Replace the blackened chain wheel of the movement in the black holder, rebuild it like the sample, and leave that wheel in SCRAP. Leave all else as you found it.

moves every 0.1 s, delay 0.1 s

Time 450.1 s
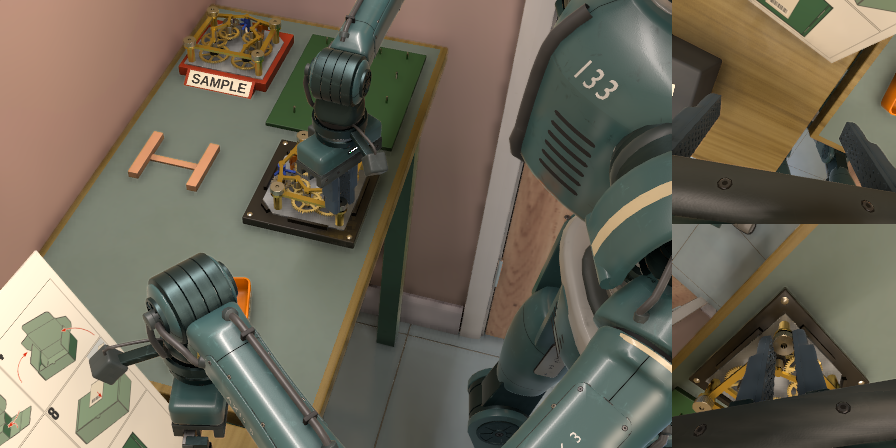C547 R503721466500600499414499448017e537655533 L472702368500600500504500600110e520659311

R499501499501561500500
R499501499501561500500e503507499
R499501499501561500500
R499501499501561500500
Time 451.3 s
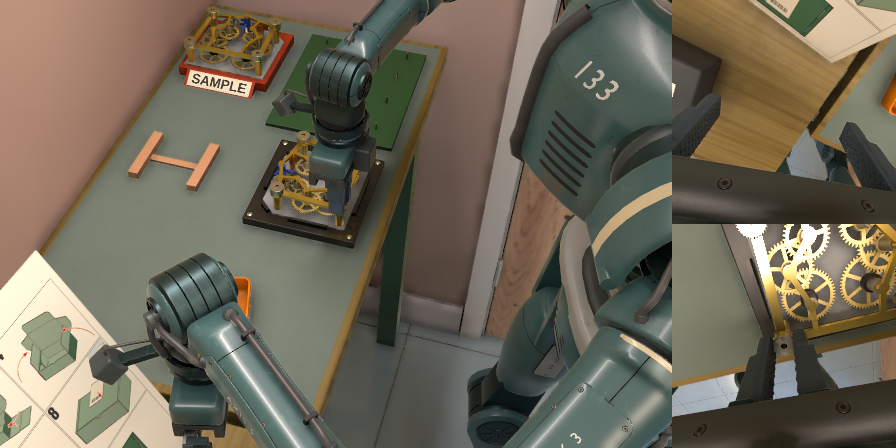C547 R504721466500600500553500585017e544668530 L472702368500600500504500600110e520659311

R499501500501524501500
hold
hold
R499501500500500500511
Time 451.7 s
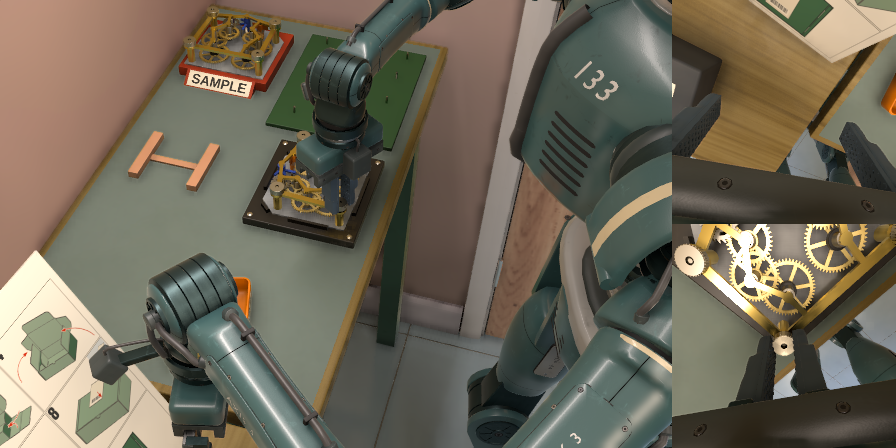C547 R504721466500600500577500563017e544669530 L472702368500600500504500600110e520659311

hold
R499500500
hold
R500499500500496500500
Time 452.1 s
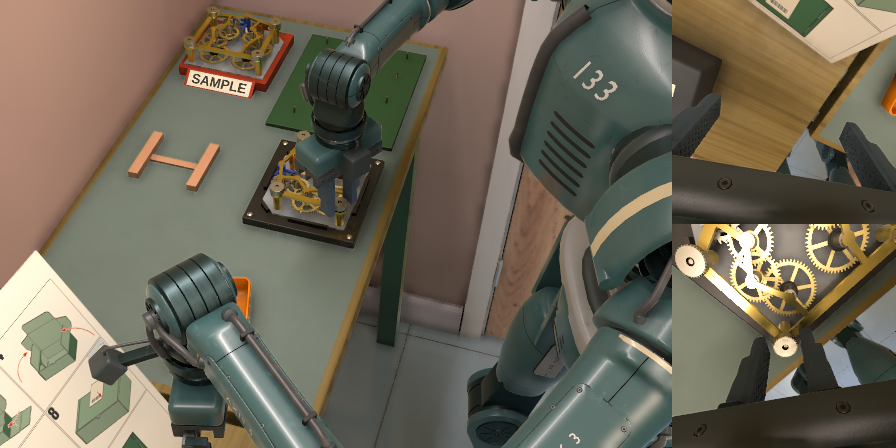C547 R503721466500600500577500563028e544669529 L472702368500600500504500600110e520659311

R500500500500477500500
R500500500500456500500
R500500500499445500500
R500500500499442500500
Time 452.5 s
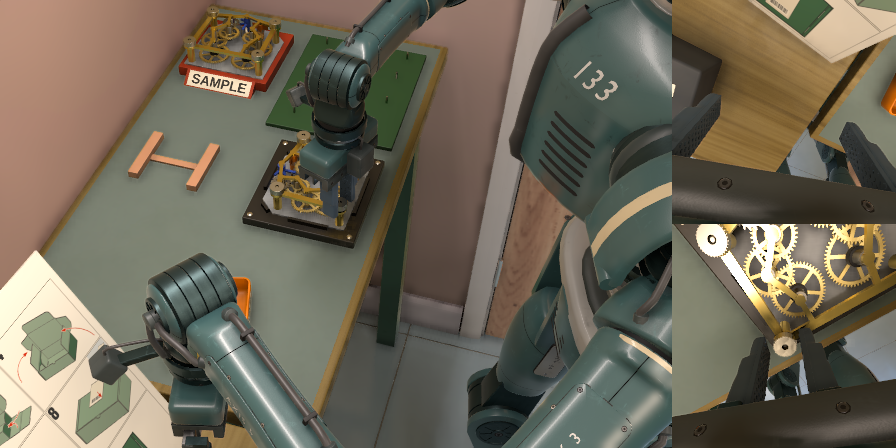C547 R503721466500600500552500585028e543668530 L472702368500600500504500600110e520659311

R501500501499442500500e494486504
R501500500499442499500
R500500500499443499500
R500500500499443499500
